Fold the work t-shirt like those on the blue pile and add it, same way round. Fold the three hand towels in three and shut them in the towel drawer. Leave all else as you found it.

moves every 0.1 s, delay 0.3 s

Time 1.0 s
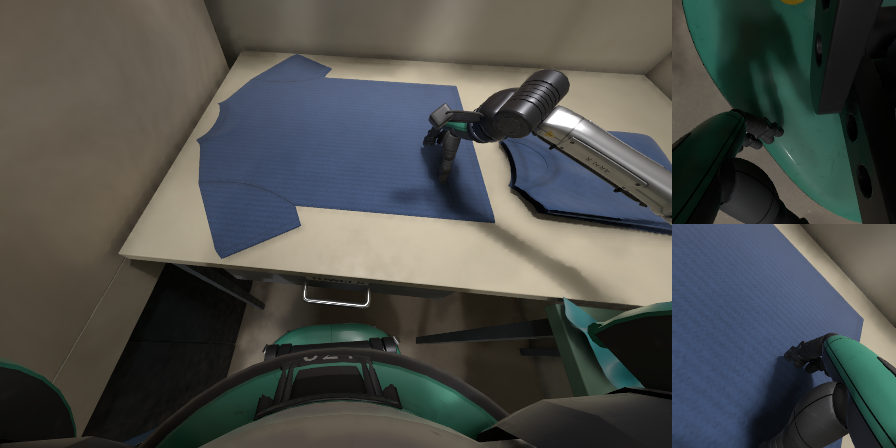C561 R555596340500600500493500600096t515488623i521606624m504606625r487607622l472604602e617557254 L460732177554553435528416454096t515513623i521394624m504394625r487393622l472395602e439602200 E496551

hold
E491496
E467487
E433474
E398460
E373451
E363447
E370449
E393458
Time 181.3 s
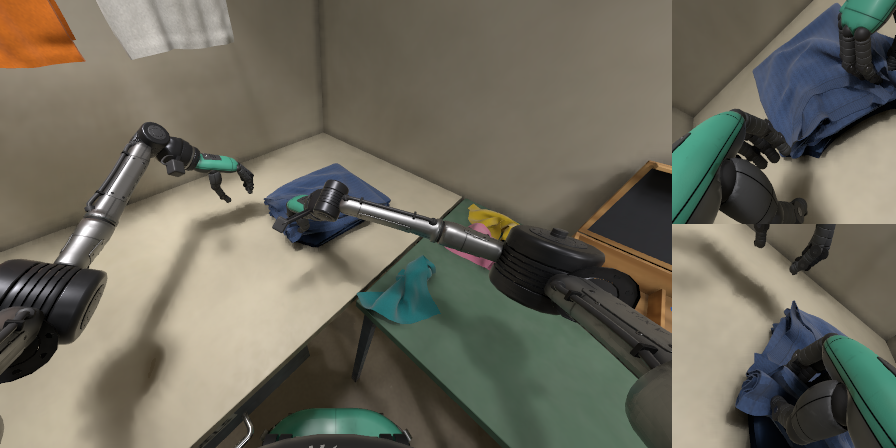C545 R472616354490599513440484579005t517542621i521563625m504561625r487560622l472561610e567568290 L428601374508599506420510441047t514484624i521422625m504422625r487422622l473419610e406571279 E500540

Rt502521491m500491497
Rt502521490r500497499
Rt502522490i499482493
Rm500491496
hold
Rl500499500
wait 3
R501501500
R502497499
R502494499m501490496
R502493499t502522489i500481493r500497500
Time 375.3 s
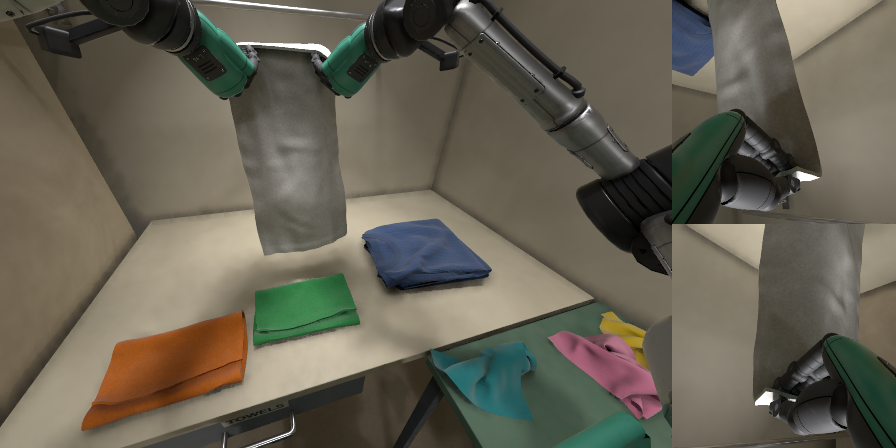C534 R496499379460475588454589504000t514540625i522550626m503550625r487548622l471551610e587531302 L451499365492475596462411474000t516461625i522449626m502453625r487452622l472451610e397519256 E483529

hold
hold
hold
hold
hold
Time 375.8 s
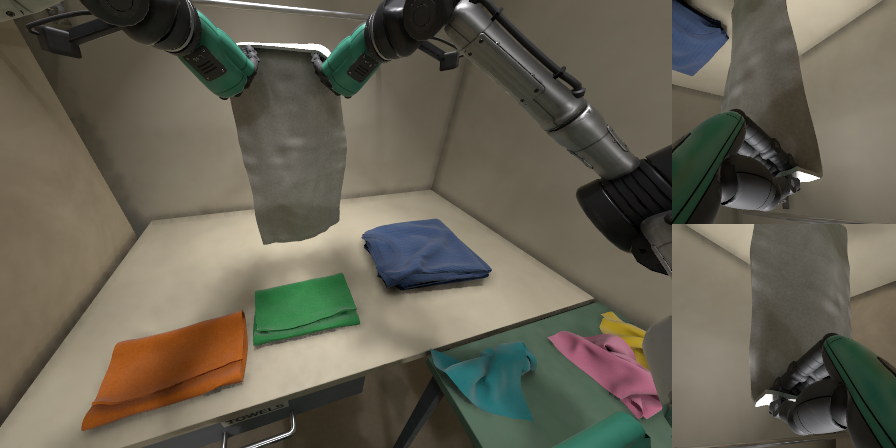C534 R496499379460475588454589504000t514540625i522550626m503550625r487548622l471551610e587531302 L451499365492475596462411474000t516461625i522449626m502453625r487452622l472451610e397519256 E483529

hold
E514505
E536514
E556523
E557523
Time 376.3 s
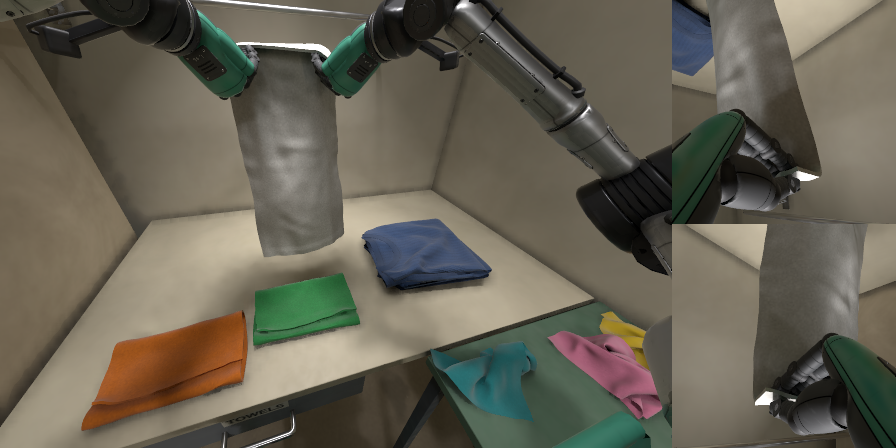C534 R496499379460475588454589504000t514540625i522550626m503550625r487548622l471551610e587531302 L452499365492475596462411474000t516461625i522449626m502453625r487452622l472451610e397519256 E483529

E540517
hold
hold
hold
hold
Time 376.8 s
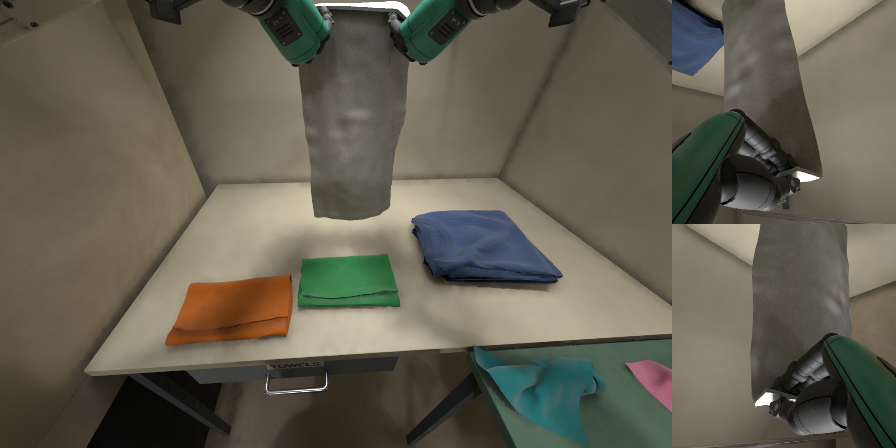C539 R532496376481475595456589514000t514540625i522550626m503550625r487548622l471551610e603529280 L485497373514475596457411483000t516461625i522449626m502453625r487452622l472451610e407516279 E496534

hold
hold
hold
hold
hold
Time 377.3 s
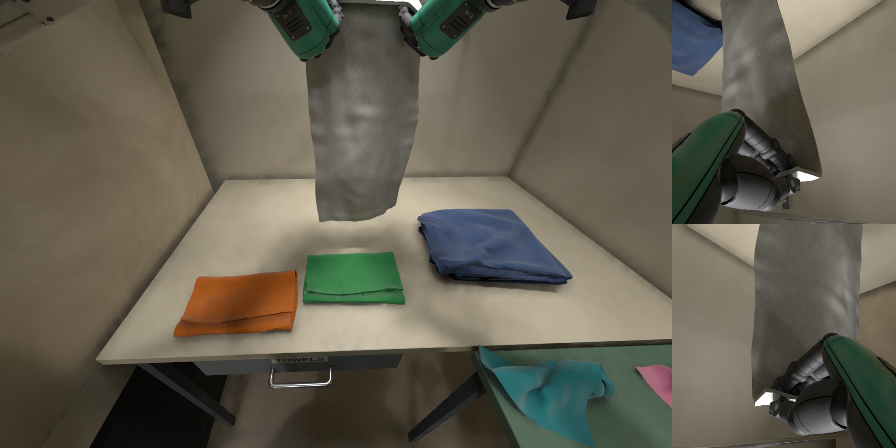C540 R534496375482475595456589515000t514540625i522550626m503550625r487548622l471551610e603528279 L487496373515475596457411484000t516461625i522449626m502453625r487452622l472451610e408516280 E497534

hold
hold
hold
hold
hold
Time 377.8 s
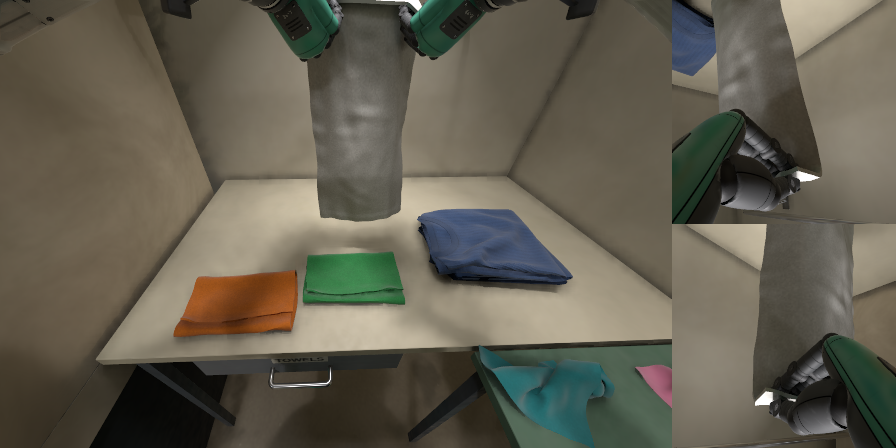C540 R534496375482475595456589515000t514540625i522550626m503550625r487548622l471551610e603528279 L487496373515475596457411484000t516461625i522449626m502453625r487452622l472451610e408516280 E497534

hold
hold
hold
hold
hold
